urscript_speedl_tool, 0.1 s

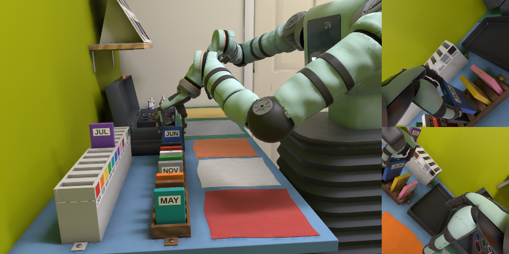R 10 166 1047, 0 100 0, -100 0 -5, 81, tips 13 -10 103, 18 89 104, 3 90 105. L -61 227 855, 0 100 0, 100 0 5, 34, tips 13 -7 105, 13 -69 105, 5 -37 53. Base. Camera 345, -1 25 97, 100 3 0

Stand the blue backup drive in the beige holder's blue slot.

speedl(in_tool([0.000, 0.000, 0.000, 0.00, 0.00, 0.00]), a=5) # right
rq_move(0) # right
set_thumb([0.000, 0.000, 0.000]) # right
set_index([0.000, 0.000, 0.000]) # right
set_middle([0.000, 0.000, 0.000]) # right
speedl(in_tool([-0.002, -0.003, -0.197, 0.00, 0.00, 0.00]), a=5) # left
rq_move(196) # left
set_thumb([0.000, 0.000, 0.000]) # left
set_index([0.000, 0.000, 0.000]) # left
set_middle([0.000, 0.000, 0.000]) # left
set_base([0.000, 0.000, 0.00])
